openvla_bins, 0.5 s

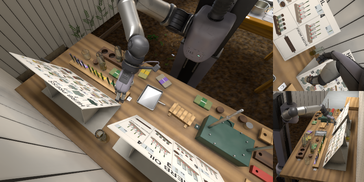R -48 12 546, -11 43 90, -47 77 -43, 52, tips 12 7 104, 20 72 105, 5 72 105, -9 34 55. Base. Camera 652, 0 -49 -87

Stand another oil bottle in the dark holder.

89 183 106 128 128 128 166 128 128 128 128 128 128 128 128 128 128 128 128 128 128 128
